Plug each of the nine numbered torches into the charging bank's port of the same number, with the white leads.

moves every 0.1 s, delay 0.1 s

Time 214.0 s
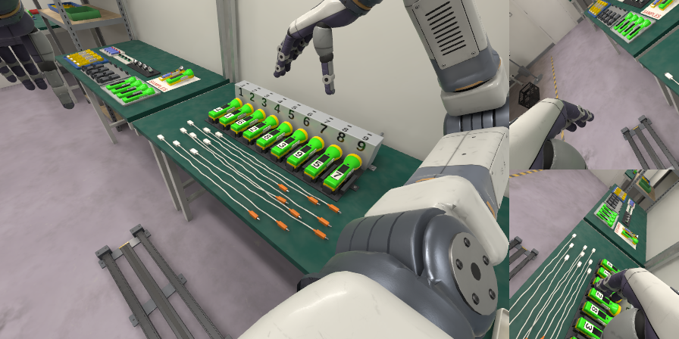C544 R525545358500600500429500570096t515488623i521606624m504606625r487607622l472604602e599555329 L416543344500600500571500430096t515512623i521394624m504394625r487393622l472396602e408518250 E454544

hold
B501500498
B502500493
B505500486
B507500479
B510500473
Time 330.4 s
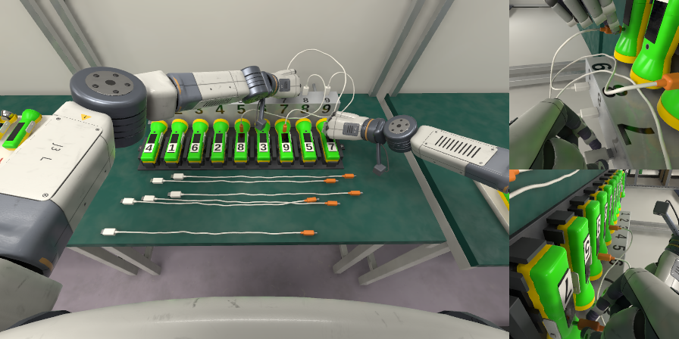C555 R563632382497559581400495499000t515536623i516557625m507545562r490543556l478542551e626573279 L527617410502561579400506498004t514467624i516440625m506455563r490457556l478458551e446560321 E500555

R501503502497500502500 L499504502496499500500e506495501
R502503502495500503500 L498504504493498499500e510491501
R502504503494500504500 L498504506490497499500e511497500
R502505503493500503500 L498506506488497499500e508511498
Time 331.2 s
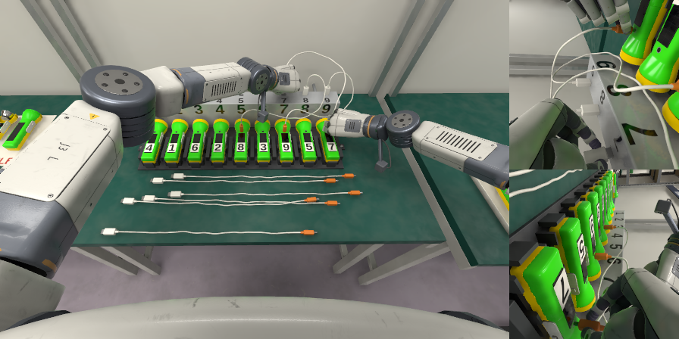C555 R563632383493565576401489500000t514536623i516557625m507545562r490543556l478542551e625574281 L527618412500569572401508493004t514466624i515439626m506455563r490457556l478458551e450559321 E500555

R501506501501500500500 L501511496505501500500e485530496
R500506501503500500500 L496508502503499500500e488529496
R500507500505501500500 L495505507497498500500t508484495e499512498
R501507499506501500500 L496504508491499501500e509500500
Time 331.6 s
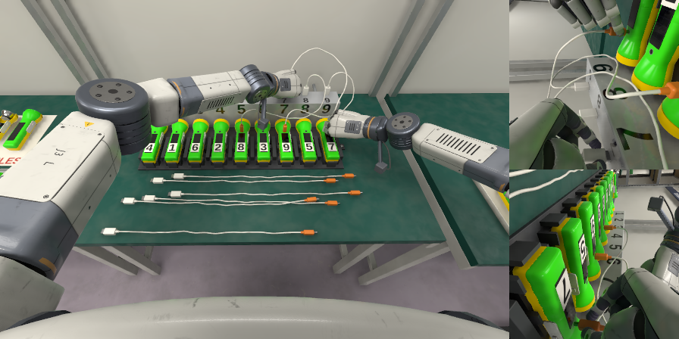C555 R563632383493562578401489499000t514536623i516557625m507545562r490543556l478542551e625575280 L527618410501564577400508495003t512465623i515440626m506455563r490457556l478458551e446565320 E500555

R502506500502500500500t506516495 L498504507487500501500e515501499
R502504503498500500500 L498504506489500500500e513503499
L498506503498500500500
L498507500508499501500
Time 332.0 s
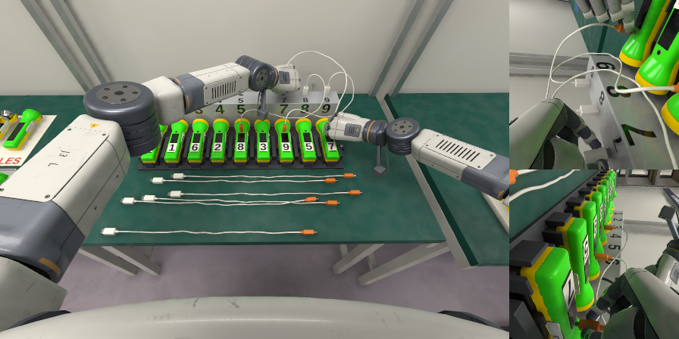C555 R563632382493559580401489499000t514536624i516557625m507545562r490543556l478542551e625577278 L526618412501573568401507493004t515466624i516440625m506455563r490457556l478458551e449565320 E500555

L498508498512499501500
L499509497511500501500
L499508498507501501500
L499507500502500500500
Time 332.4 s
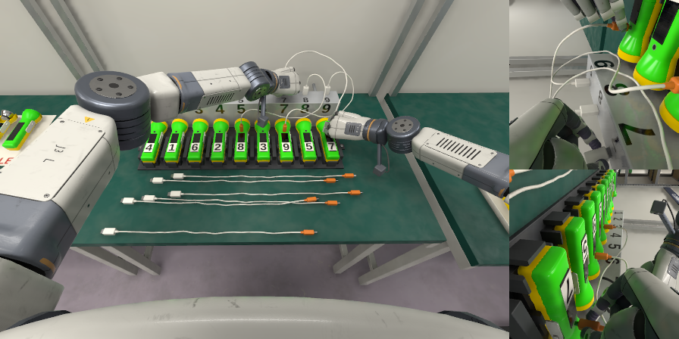C555 R563632382493560580401489500000t515536624i516557625m507545562r490543556l478542551e625577278 L526618411500564577401508494004t515466624i516440625m506455563r490457556l478458551e446562321 E500555

L498506503498500500500
hold
hold
hold
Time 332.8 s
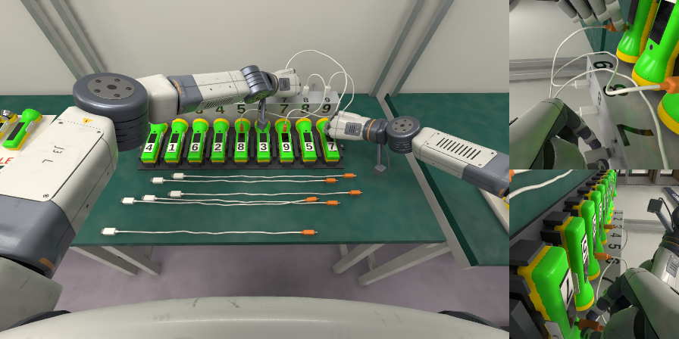C555 R563632382493560580401489500000t515536624i516557625m507545562r490543556l478542551e625577278 L527618411501563578400508494004t515466624i516440625m506455563r490457556l478458551e446562321 E500555

R500503501 L499504501
R500501501t504512496i502488496 L500501501t503487496i502513496
R500500501t501504499i500496499 L500500500t501495499i501505499
R500499501t500499500i500501500 L500498500t500501500i500499500
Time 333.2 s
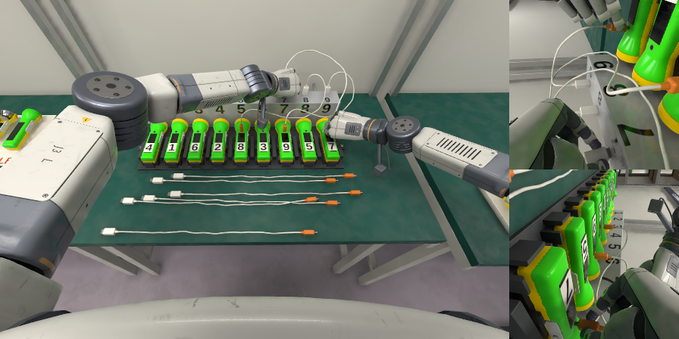C555 R563632382493560580401489500000t515535624i516557625m507545562r490543556l478542551e626576278 L527618411501563577400508494004t515467624i516440625m506455563r490457556l478458551e446561321 E500555

R500498500t500497500i500503500 Lt500503500i500497500
R500497501t500497500i500503500 L500496501t500505500i499495500
R500492502 L500490502
R499487504t500504500i500496500m499499512r500497510l501497509 L500484503t499495500i500505500m500502512r500502510l501503509
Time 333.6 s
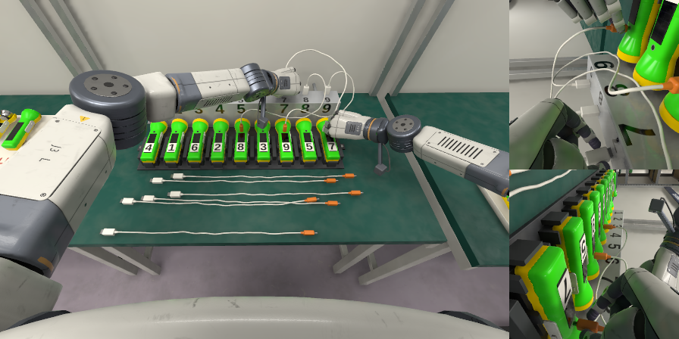C555 R563631382493560579401489500005t515533624i516560625m507545562r490543556l478542551e626575278 L526617410500564577400508494009t515470624i515437626m506455563r490457556l478458551e445561320 E500555

R499486504 L500484503t500494500i501506500
R499490503i500495500 L500488502i501507500
R500494502t501499500i501495500 L500494501t500499499i500503499
Rt500497500i500495500 Lt500493498i501508498m500500499r500500499l500499499
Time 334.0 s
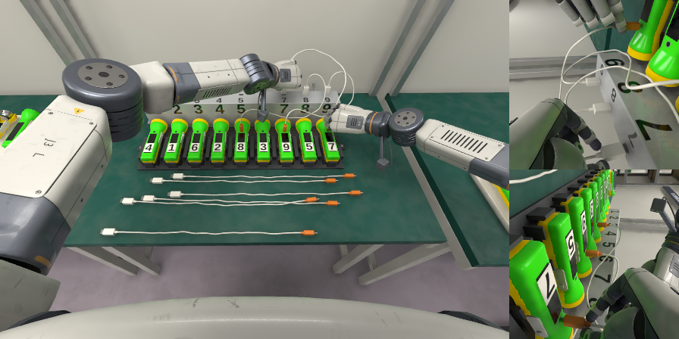C555 R563627383493560580401489500000t515536624i516556626m506544574r490540565l479539559e626572279 L526611411500564577400508494003t515467625i516440626m507457574r490459565l479461559e445557321 E500555

Rt500499500 Lt501489497i502511496m500500497r500500497l500500497
R500501500t500508498i501493497m500500499r500500499l500501499 Lt500498501i500503501m499500500r500501500l500499500
R500502500t500504500i501496499m501500500r500500501 Lt500500501i500501501m500500501l500500501
Rt500503501i501496499 L500501500t500498499i500503499m500500501
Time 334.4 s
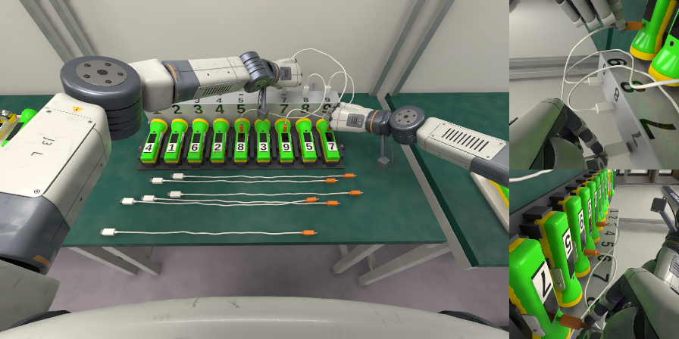C555 R563626383493560579401489500000t515535624i517551625m506544574r490540566l479539560e626572279 L526611411500564577400508494000t515462623i516446625m506457572r490460564l479461558e445556321 E500555

Rt500502501i500497500r500500501 L500503500t501488496i502512495m500500497r500499498l500500498
Rt500505500i500496499l500500501 L500505500t502483494i503517493r500500497l501500497
Rt500507500 L500506500m500500497
Rt500507500 L500508500m500500497r500500497l501499498
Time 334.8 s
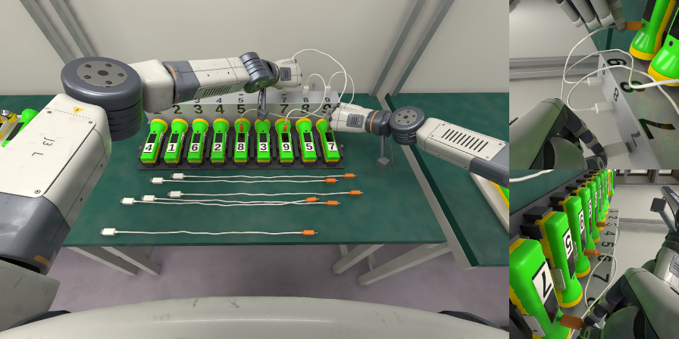C555 R563626383493560580401489500000t515537625i517551625m507544574r490540567l478539559e626572279 L526611411500563577400508494000t515461623i516446625m506457571r490460564l479461557e445556321 E500555

Rt501508499 L500508500m500500497r500500497l501499498
Rt501508497i501492497r500500499l501500499 Lm500500497l500500498
Rt502514494i503485494m500500497r500500497l501500497 Lm500500497r500500497l500500498
Rt502519491i504479491 Lm500500497l500500498
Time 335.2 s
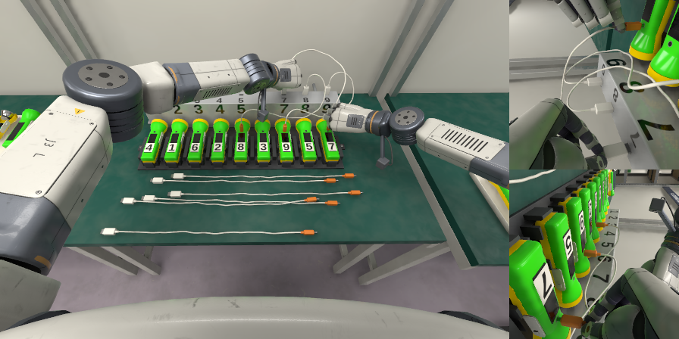C555 R563626384493560580401489500000t515541625i516553626m507544574r490540566l478539560e626573279 L527611412501563578400508494000t515461624i516447625m506457568r490460561l479460555e445557321 E500555

Rt502519492m500500497r500500497 Lm500500497r500499497l500499498
Rm500500497r500500497l501500498 Lm500500497l500499498
Rm500500497r500500497l501500498 Lm500499498
R501502503m500500497r500500497l500500498 Lr500499499l500499499
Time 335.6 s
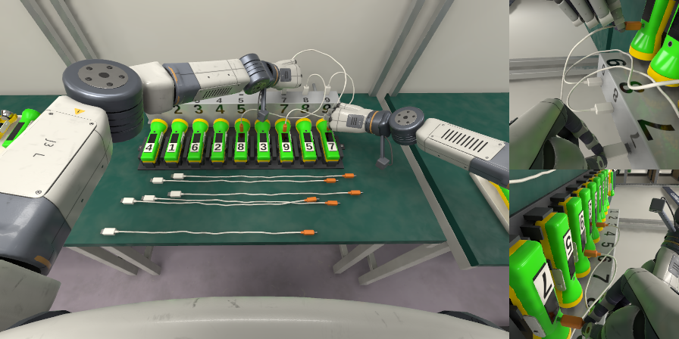C555 R563626384493560580401489500000t515541625i517551625m507544571r490540563l479540557e626573279 L527611412501563578400508494000t515461624i516447625m506456564r490459557l479459552e445557321 E500555

R501503503m500500497r500500497l500500498 Lm500499499l500499499
Rm500500497l500500498 Lr499499499
Rm500500497r500501497l500501498 Lr499499499
Rm500500497l500501498 Lr499498499
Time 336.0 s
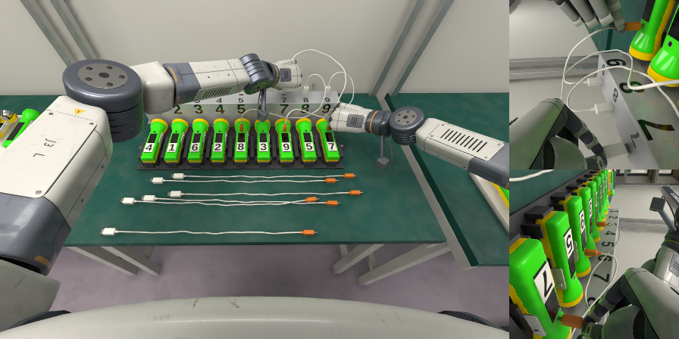C555 R563627384493560580401489500000t515541624i517550625m507544566r490540559l479540554e626573280 L527611412501563578400508494000t515461624i516447625m506455563r490458556l478458551e445557321 E500555

Rl500501498
R500504501m500501498r500501498 L500508501
R500506500l500501499 L500511501
R500509500r499501499 L499513501
R501512499r499502499 L498516501
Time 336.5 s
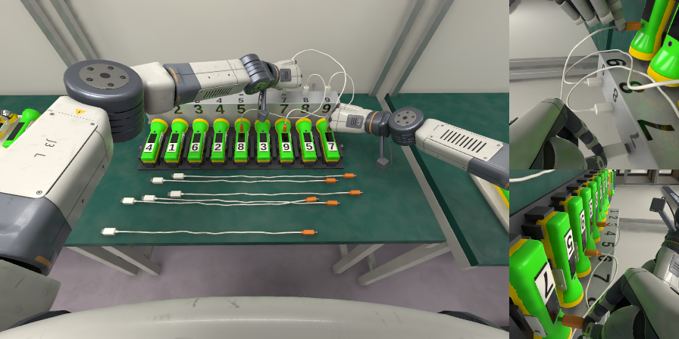C555 R563627384493560580401489500000t514542624i517551625m507545563r490541556l478541551e626573280 L527612412501563578400508494000t515461624i516447625m506455563r489457556l478458551e446557321 E500555

R501515500 L498517501
R502517500
R502517501
hold
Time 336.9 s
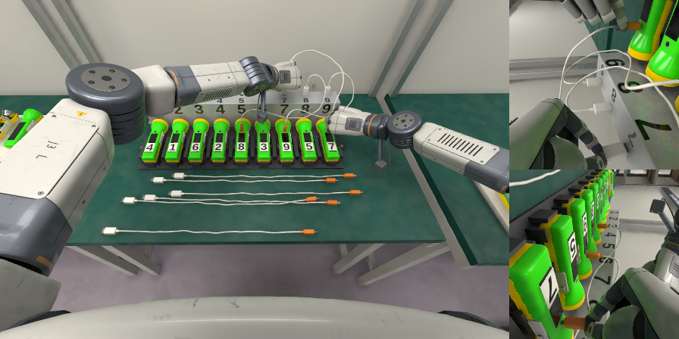C555 R563628384493559581401489500000t512543624i517551626m507545563r490543556l478542551e626576280 L527612412501562578401509495000t515461624i516447625m506455563r489457556l478458551e446559322 E500555

R503516502
hold
hold
R505518503 L500518504
R506520503 L500520504
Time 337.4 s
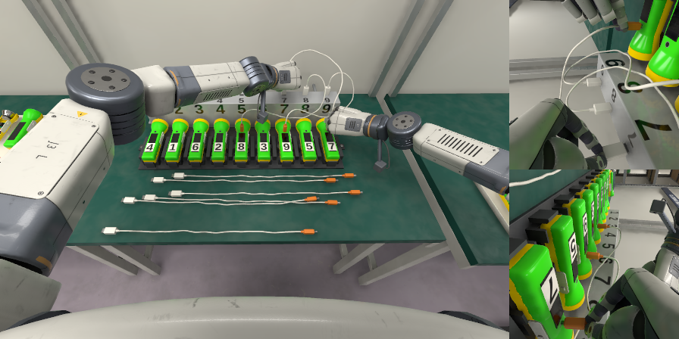C555 R563628384493558581401489500000t512544624i517551626m507545563r490543556l478542551e626576280 L527612412501562578401509495000t515461624i516447625m506455563r489457556l478458551e446559322 E500555

R506523502497500499500 L500522504
R505524502t505516494 L499521504
R503522501 L498521504
hold
